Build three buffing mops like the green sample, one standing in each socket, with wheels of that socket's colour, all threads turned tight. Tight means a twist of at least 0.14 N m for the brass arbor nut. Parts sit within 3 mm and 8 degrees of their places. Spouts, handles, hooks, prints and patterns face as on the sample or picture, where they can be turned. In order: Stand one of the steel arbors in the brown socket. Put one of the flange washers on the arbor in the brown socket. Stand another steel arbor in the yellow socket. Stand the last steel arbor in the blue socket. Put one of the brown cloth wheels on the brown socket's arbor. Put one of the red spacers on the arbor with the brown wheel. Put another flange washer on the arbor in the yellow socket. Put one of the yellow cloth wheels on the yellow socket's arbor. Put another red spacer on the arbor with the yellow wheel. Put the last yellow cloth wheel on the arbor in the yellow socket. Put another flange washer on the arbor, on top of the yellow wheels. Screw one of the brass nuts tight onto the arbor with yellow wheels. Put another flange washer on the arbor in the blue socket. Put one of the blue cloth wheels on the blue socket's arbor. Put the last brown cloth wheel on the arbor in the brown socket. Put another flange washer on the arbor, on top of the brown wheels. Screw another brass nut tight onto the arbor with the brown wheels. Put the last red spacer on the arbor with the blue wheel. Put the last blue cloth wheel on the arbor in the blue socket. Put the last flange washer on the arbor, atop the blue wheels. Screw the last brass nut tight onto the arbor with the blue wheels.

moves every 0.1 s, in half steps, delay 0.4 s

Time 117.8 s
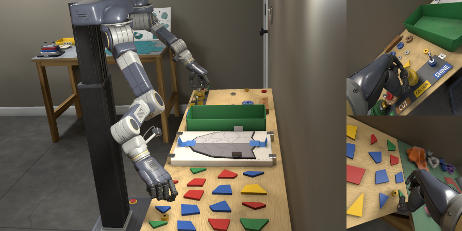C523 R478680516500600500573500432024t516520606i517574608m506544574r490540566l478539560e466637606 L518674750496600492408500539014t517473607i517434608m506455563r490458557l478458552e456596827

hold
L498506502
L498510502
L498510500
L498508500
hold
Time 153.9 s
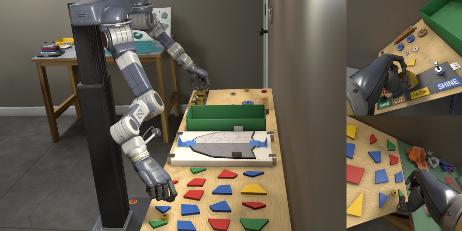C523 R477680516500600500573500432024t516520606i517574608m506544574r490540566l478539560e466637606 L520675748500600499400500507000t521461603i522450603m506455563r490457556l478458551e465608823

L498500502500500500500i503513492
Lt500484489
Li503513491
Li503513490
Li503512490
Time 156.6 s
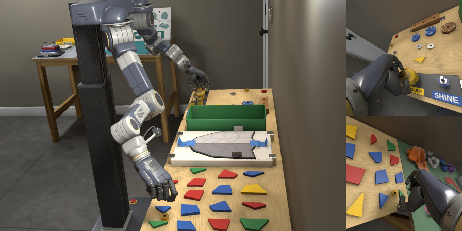C523 R478680516500600500573500432024t516520606i517574608m506544574r490540566l478539560e466637606 L518675749500600500408500461019t517477607i517429608m507456574r490460566l478461559e463627812

L499500504t500497500i501506500
L501500504i501506500
L503502504t500499499i501504498
L505502503t501490495i502510493m500500498r500500498l501500498
L507502505t501483492i503516490m500500497r500500497
L509500506t501482491i503517489m500500497l501500497
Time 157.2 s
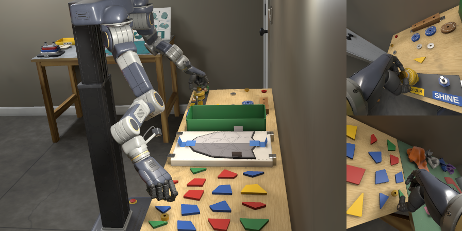C523 R478680516500600500573500432024t516520606i517574608m506544574r490540566l478539560e466637606 L518675749500600500408500461012t518473607i518436609m507456574r490460566l478461559e463627812

L509500506t502481491i504520489m500500497r500500497
L512500508m500500497r500500497l501500498
L510500508m500500497l500500498
Lt501481491i504519488m500500497r500500497l500500498
hold
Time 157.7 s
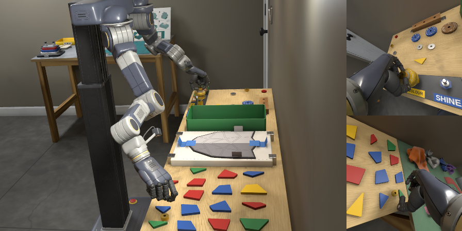C523 R478680516500600500573500432024t516520606i517574608m506544574r490540566l478539560e466637606 L520676750499600500408499461010t518471606i518438608m507456571r490460563l479461557e463626812

Lm500500497r500499497l500499498
L500500502500500500500
Lm500500497l500499498
L503502504
Lm500499498r500499499l500499499
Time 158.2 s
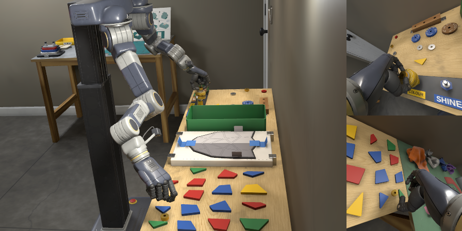C523 R477680516500600500573500432024t516520606i517574608m506544574r490540566l478539560e466637606 L520675750500600500408500462009t519471606i518439609m507456567r490460559l479461554e464626812

Lt500485493i503516490m500499499
L505502507500506500500t500494498i501507497m500500501
L508502511500514500500t500501500i500499500r500501501l500501501
L508502511500518500500t499502500i500498500
L506502509500520498500t499503500i500497500
L499502506500526498500t499503500i500496500
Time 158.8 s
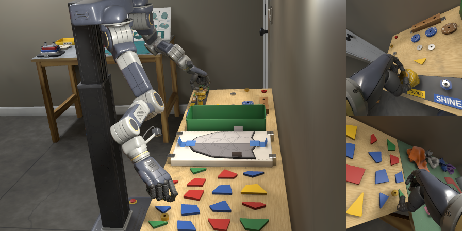C523 R477680516500600500573500432024t516520606i517574608m506544574r490540566l478539560e466637606 L520675750500600500408500462010t519471606i518438609m507455563r490459557l478459552e464626812

L492502503502530500500t497505501i499493500m500501504r500500503l501500502
L486500501500520500500t496504500i499495499m500500506r500500504l500500503
L481496497498508500500t496503499m500500506r500501504l500501503
Lt499499498m500500506r500500502l500500502
L494498499t500497499r500500502l500500502
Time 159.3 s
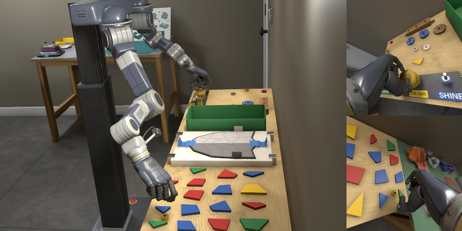C523 R477680516500600500573500432024t516520606i517574608m506544574r490540566l478539560e466637606 L520675750500600500402500480016t520476607i518435609m507456564r490460558l478460553e462618818

Lt501496500r500500502
Lm500500501l500500502
Lt501498500i501504500r500500503l501501503
L498500502t501496500i501505500
L498502502i500505500
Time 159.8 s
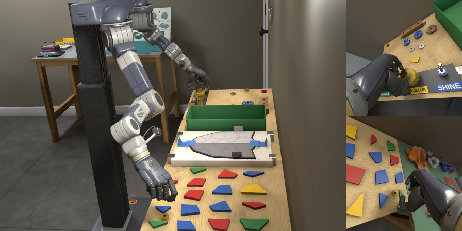C523 R478680516500600500573500432024t516520606i517574608m506544574r490540566l478539560e466637606 L518675750500600500401500489020t516478606i517430608m507457573r491460562l478460556e461615820

Lt500497500i500505500
L500500502t500501500i500501500
L502500502t500495498i501507497m500500499r500499499l500500499
L505502503t501487495i503513493m500500497r500500497l500500497
L507502503t502481491i504518489l501500497
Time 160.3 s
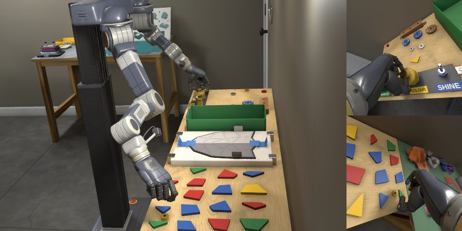C523 R478680516500600500573500432024t516520606i517574608m506544574r490540566l478539560e466637606 L518675750500600500401500489013t517473606i518434608m507457574r491460566l479461560e461615820

L509500503t502482492m500500497r499500497
L513500504t502480491i504519489m500500497r500500497l501499497
L515500503t501483493i503517491m500500497r500500497
Lt501481492i504519489m500500497r500500497
Lm500500497r500500497l500500498
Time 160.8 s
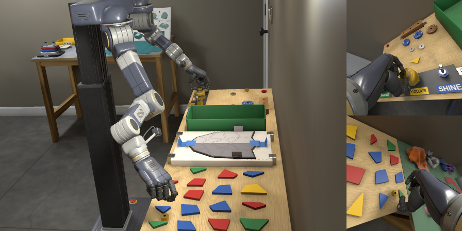C523 R477680516500600500573500432024t516520606i517574608m506544574r490540566l478539560e466637606 L519676750500600500401500489011t518472606i518437608m507457571r491460563l479461557e462615820

Lt499480491i498513491m500500497l500500498
Lt499481491m500500497r500499497l500500498
hold
L506500513502500500500
L510502510502510500500i502515490m500499499r499499499l500499499
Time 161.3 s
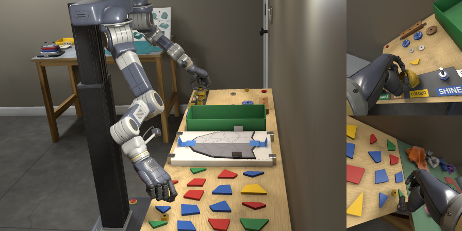C523 R477680516500600500573500432024t516520606i517574608m506544574r490540566l478539560e466637606 L521676749500600499401500489007t520471606i520442607m507456567r490460560l479460554e463615819

L512502510502522500500
L512502510500528500500
L512502508500530500500i501513491m500499499r500498499l500499499
L512502512502528500500t498481490i501514492e515446518
L506500511500528500500t498486494i501509497
